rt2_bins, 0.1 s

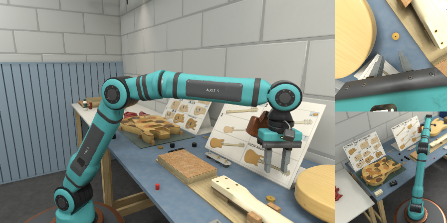R 456 -758 86, 0 0 -100, -78 62 0, 40. Camera -194 -1032 405, 62 76 -22, 77 -63 0

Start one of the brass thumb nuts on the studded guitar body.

0 124 127 128 128 128 109 162
